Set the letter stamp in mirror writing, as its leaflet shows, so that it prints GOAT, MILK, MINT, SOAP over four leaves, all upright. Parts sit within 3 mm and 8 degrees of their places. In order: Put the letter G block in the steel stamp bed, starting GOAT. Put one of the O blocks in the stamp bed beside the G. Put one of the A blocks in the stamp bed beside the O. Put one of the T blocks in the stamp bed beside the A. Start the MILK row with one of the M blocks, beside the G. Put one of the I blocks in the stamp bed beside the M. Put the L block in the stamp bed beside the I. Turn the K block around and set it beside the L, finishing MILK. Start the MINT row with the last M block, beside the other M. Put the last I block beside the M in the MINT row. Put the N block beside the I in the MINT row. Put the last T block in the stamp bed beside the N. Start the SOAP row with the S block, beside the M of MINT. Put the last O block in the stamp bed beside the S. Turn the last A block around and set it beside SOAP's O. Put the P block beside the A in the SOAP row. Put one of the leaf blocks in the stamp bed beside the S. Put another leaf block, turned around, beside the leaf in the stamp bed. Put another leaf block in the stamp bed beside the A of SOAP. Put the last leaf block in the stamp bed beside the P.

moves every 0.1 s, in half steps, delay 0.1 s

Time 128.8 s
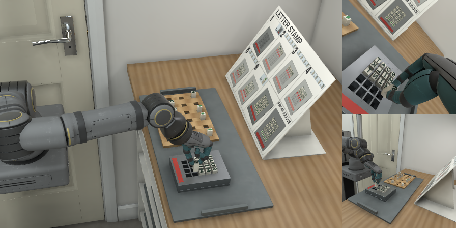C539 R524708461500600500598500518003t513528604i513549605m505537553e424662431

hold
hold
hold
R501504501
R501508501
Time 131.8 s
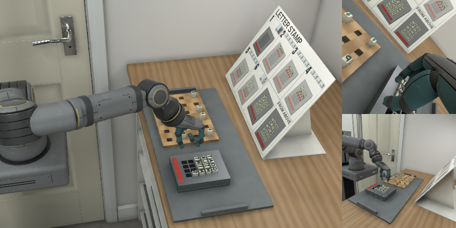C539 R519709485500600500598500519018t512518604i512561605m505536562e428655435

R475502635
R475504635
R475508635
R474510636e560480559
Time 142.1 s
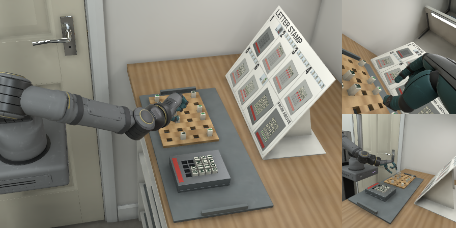C539 R512703506529584546545446571017t513519604i513560606m506536562e426639446

R479524533461442517500
R479524533460442515500
R479526533459442511500
R479526533456442508500
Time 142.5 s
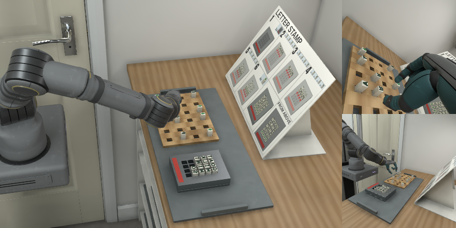C539 R508707511509594533523466591017t513519604i513560606m506536562e435636457

R479528533457444504500
R479526530460448501500
R481522526463452499500
R484516521470462497500
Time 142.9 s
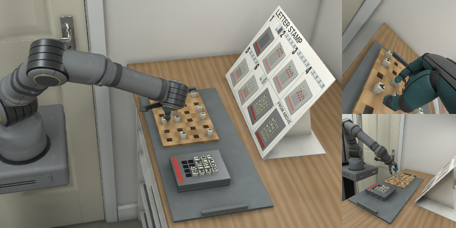C539 R504711516500599513495487599017t513519604i513560606m506536562e442636465

R490512515479472498500
R494508508487484498500
hold
hold
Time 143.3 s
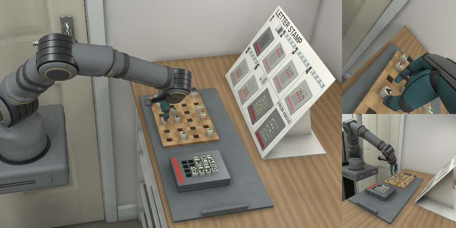C539 R503713518500600501479499598017t513519604i513560606m506536562e444636468

R500498500500498500500
hold
hold
R499510501t500501500i500498500
R499518501t500504500i500494500
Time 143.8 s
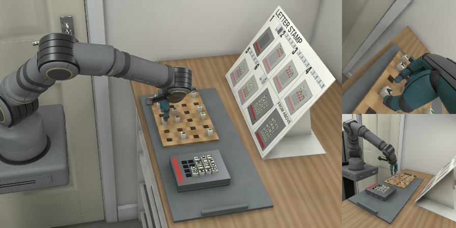C539 R503713518500600500478500598017t513519604i513560606m506536562e444636468

R499522501
R501518501t500504500i500494500
Rt499504500i500494500
R501506499i500494500
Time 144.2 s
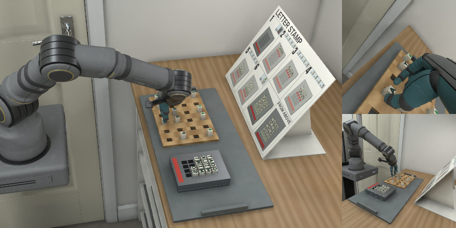C539 R502716518500600500478499598010t513523604i513554606m506536562e445637468

Rt500503500i501494500
Rt500504500i501494500
Rt500504500i501494500
R500498500t501500500i500497499
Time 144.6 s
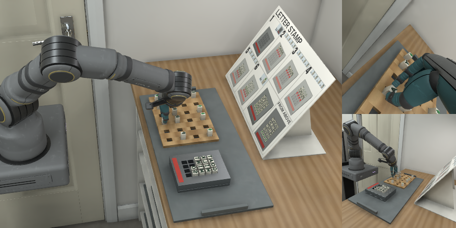C539 R503717518500600500478500598004t512526604i513548606m506536562e445637468

R500486500t501504499i501494498
R501474499t501508497i502490495m500500498
R503454492t501513496i502490495m500500497
R506444483500504500500
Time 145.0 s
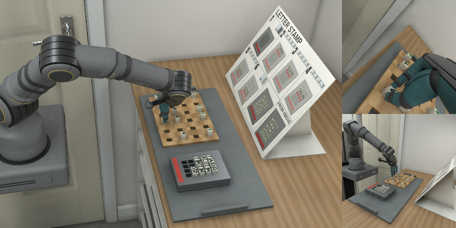C539 R503715518500600500478500598003t513525605i514545606m506536561e444636468

R509450478500516500500t501514496i502488496m500500497
R511466474500534500500m500500497
R514480465500558500500t501513497
R514488459501576501500
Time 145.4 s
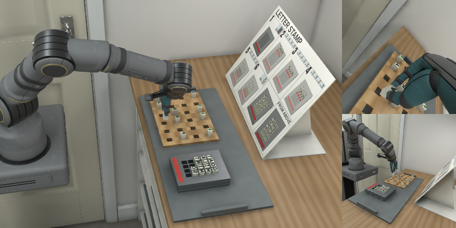C539 R504708515500600500488500599002t512528604i515547606m506536558e439632468

R516490452500588500500t502511497i501486495m500500497
R517490451500592500500
R519492450500592500500
R519492450500594500500
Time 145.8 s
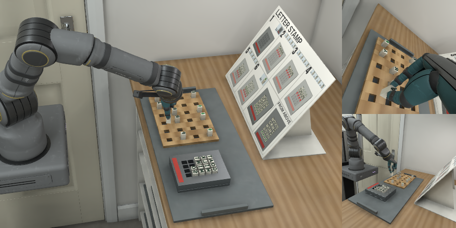C539 R506706508500600500527500596001t512528604i515547606m506536555e432627470

R519492450500594500500t503512497m500501499
R519492450500594500500
R517494451500592500500
R517496451500592500500
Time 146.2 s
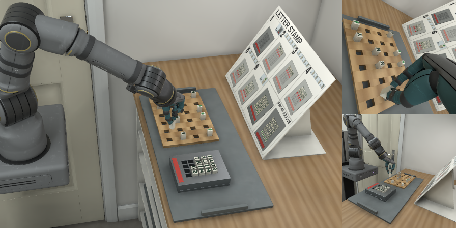C539 R509705500500600501575500566002t512527605i515546606m506537554e422621479

R519496450499594501500
R519496450499594501500
R519496453500592500500t504512496m500501499
R519496455500590500500
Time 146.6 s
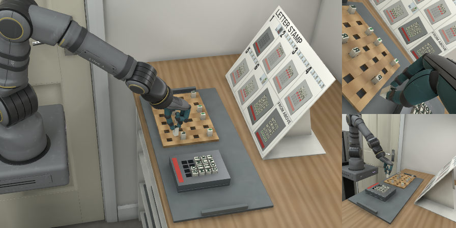C539 R512705493499600500596501528002t512527605i515546606m506537554e419620483

R520496454499590499500
R522498453499592499500
R522498450497594497500
R522500447496596498500
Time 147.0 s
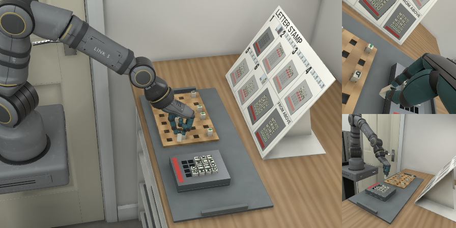C539 R515705485499600502597502474003t514527605i515546606m506538553e421620487

R522500447496596498500
R522502447497596500500
R520502448497594500500
R519504450497594500500
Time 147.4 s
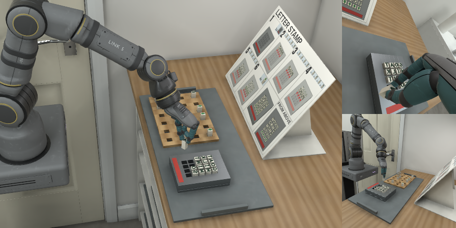C539 R518705478500600502572501430003t514527605i515546606m506538553e429623488

R517504454497586500500
R514506459499576501500
R512506469499560501500
R508506479499542501500
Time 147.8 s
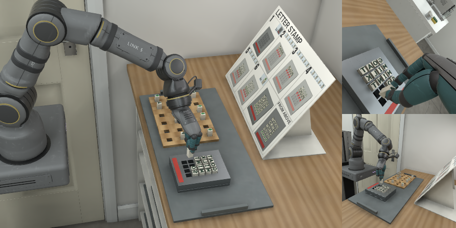C539 R521705471500600501533501406003t514527605i515546606m506538553e438627489

R505512487499526501500
R502518493
R502518496
R501512499
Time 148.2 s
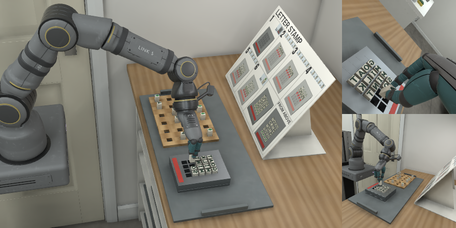C539 R521707468500600500519501402003t514527605i515546606m506538553e442630490

R500506500
hold
hold
hold
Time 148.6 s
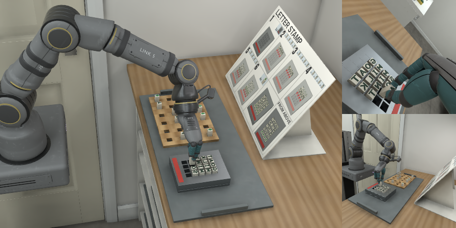C539 R521708468500600500519500402003t514527605i515546606m506538553e442630490

R502502496
R502504493
R502506493
R502508496
R500510497
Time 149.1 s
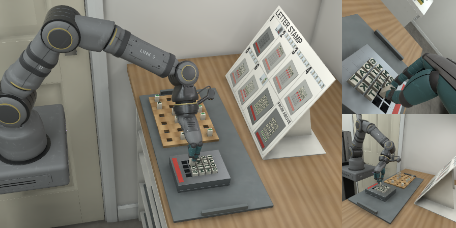C539 R522709468500600500519500402003t514527605i515546606m506538553e443630489

R500512500
R500512500
R500514500
hold
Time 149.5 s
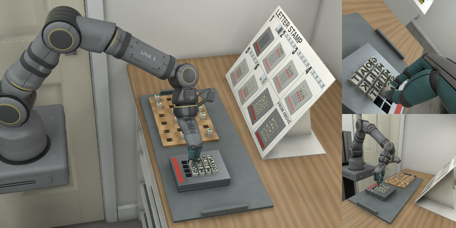C539 R522711468500600500519500402003t514527605i515546606m506538553e443631490

hold
hold
hold
R500502500t501509497i500489496
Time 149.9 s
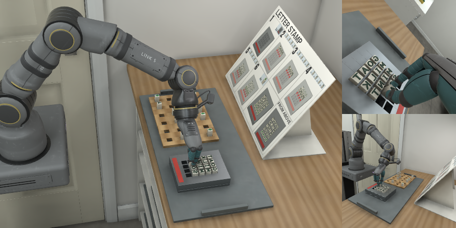C539 R522712468500600500519500402003t514527605i515546606m506538553e444631490

R500504500t500503499i500496499
Rt500499500i500501500
Rt500499500
Rt500499500i500502500
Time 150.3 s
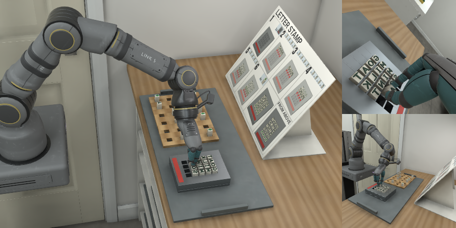C539 R521712468500600500519500402005t514525605i514547606m506538553e444631490

R501500499t500498500i500503500
R501492499t500495500i500508500m500499501
R501484501500498500500t500489499i500516498m500499504
R498482510500486500500t500491500i499516498m500500505
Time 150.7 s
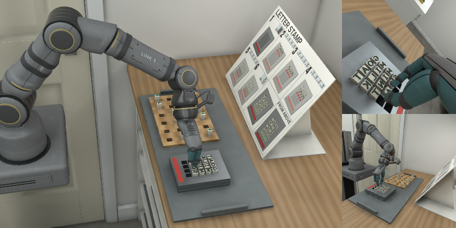C539 R522712468500600500519500402013t514520605i514554606m506537554e443631490

R498484521501470499500t499496500i498508499m500500505
R496488537501450499500t499501500i498501500m500500505
R493490548500434500500i499498501m500499504
R491492558500420500500m500499504
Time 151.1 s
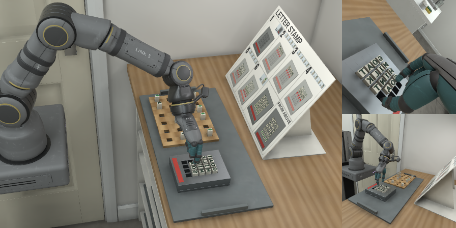C539 R521709472500600501539500408020t513517605i512562605m506537560e438627490

R489494565500412500500t500501500
R490498566500408500500
R490500566501408499500i500499500
R490504566501408499500
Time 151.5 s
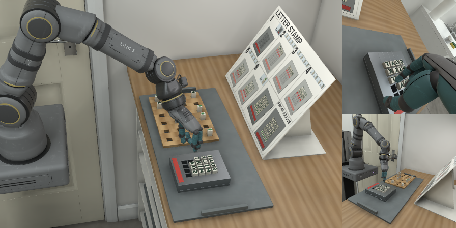C539 R519709482500600500577500436019t513518604i513561606m506536562e430623489

R490508566501408499500
R489512568501406499500
R492516568500408500500
R493518561501414499500
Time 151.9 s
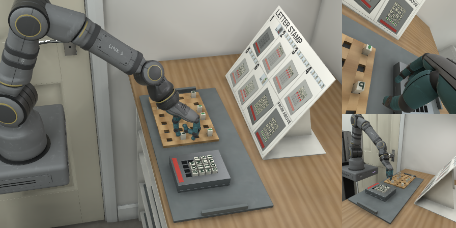C539 R517711493500600500598500482018t513518604i513561606m506536562e426622487

R495518554501426499500
R496514539501444499500
R499510528501460499500
R499506517
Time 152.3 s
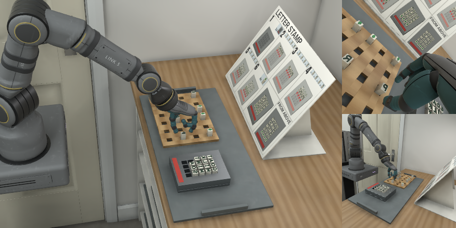C539 R516713500500600500599500516018t513518604i513561606m506536562e427622482

R501502507503488500500
hold
hold
hold
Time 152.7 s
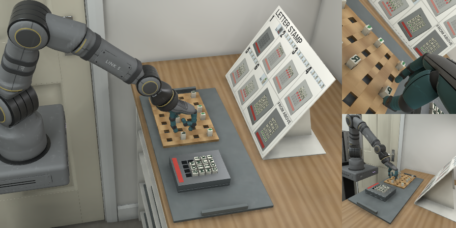C539 R516713501500600501598500522018t513518604i513561606m506536562e428623479

hold
R501510501t500503500i500496500
R501520501t500505500i500494500
R501524501i500494500
R500520500t500505500i500494500
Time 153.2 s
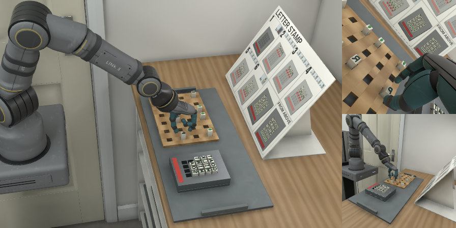C539 R516715501500600501598500521013t513521605i513557606m506536562e429624479

Rt500504500i501494500
Rt500504500i501494500
R501502499t500504500i501493500
Rt500504500i501494500
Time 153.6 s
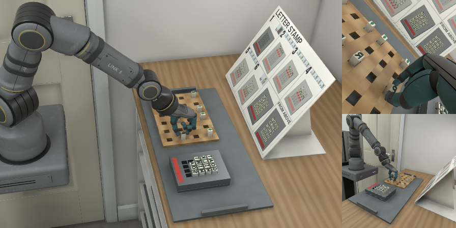C539 R516717501500600501598500521006t513525605i513550606m506536562e430624479

Rt500501500i500497499
R500498500t500505498i501493497m500500499
R500488500t500510497i501490496m500500497
R501474499t501512496i502489496
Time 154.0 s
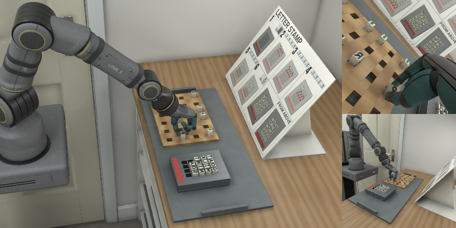C539 R517717501500600501598500521004t513525605i514548606m506536562e430624479

R502454490t501512496m500500497
R504442480i502489496m500500497
R507444461t501511497
R509454439500502500500m500500497
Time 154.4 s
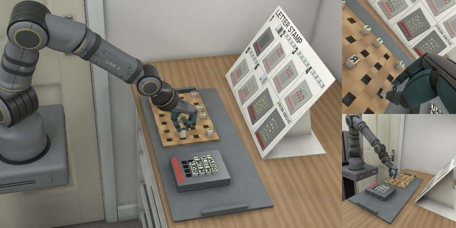C539 R517710500500600501598500521003t513527604i514548606m506537558e426622478

R513468411
R517478392500504500500e492512447
R518490385m500500498
R515498393
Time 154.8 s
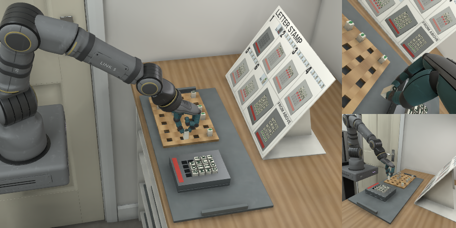C539 R519705487500600501598500520003t513527604i514548606m506537556e424624472

R512506416500502500500
R508510441m500501498
R506518465499502501500
R503522483
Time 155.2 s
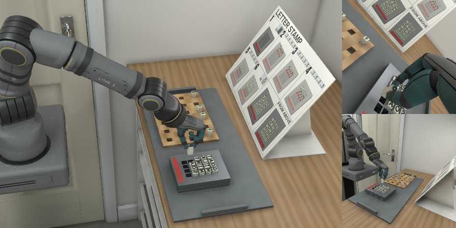C539 R521706474500600501598500519003t513527604i514548606m506537554e425626466

R502520496
hold
hold
hold
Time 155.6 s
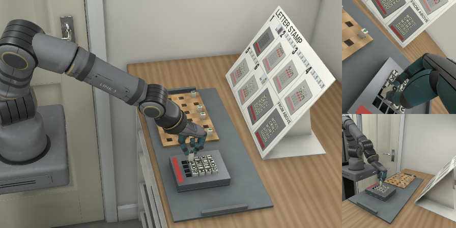C539 R521709472500600500598500519004t513527604i514548606m506538553e426627465

hold
R503502500500502500500
R503506500500504500500
R503510500
R501514501
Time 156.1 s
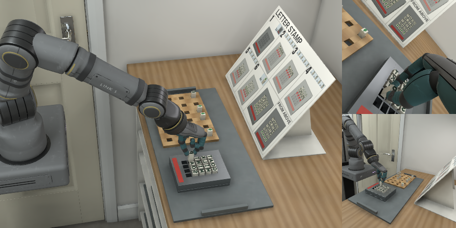C539 R521709472500600500598500518004t513527604i514548606m506538553e427627465

R501514501500502500500
R500514500
R500510500
hold
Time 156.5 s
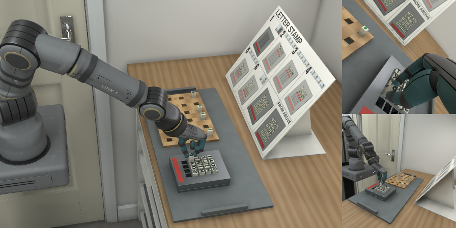C539 R521712473500600500599500517004t513527604i514548606m506538553e427627465

hold
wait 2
R501502499t501506498i501494498
R501504499t501500500i500499500
Rt500499500i500501500
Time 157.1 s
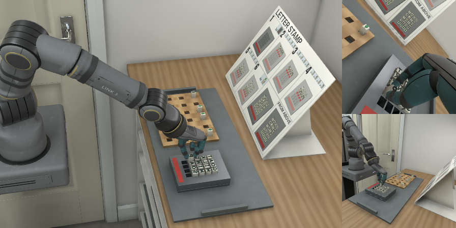C539 R521712473500600500599500517004t513526604i514548606m506538553e428627465

Rt500498500i500502500
Rt500498500i500503500
R501500501t500498500i500504500
R501492501t500492500i499512500m500499503
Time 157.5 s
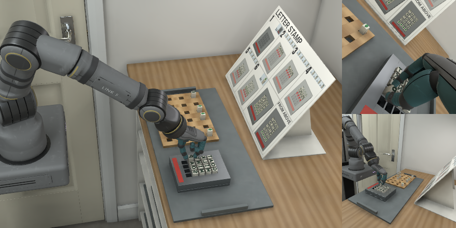C539 R521712472500600500599500517007t513524604i514549605m506538553e428627465

R503484503i499515499m500498504
R509478519t500495500i499512499m500499506
R520480539500498500500t500499500i499503500m500500505
R533484568m500501505
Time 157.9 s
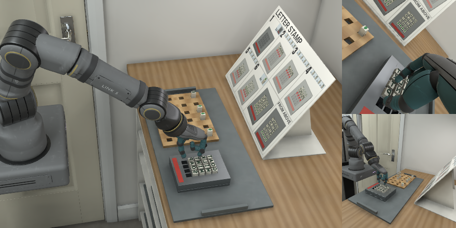C539 R522710474500600500599500517020t513517604i513563605m506536558e428627467

R543492591500496500500
R550500609500494500500i500498500
R554508617
R552518612501494499500
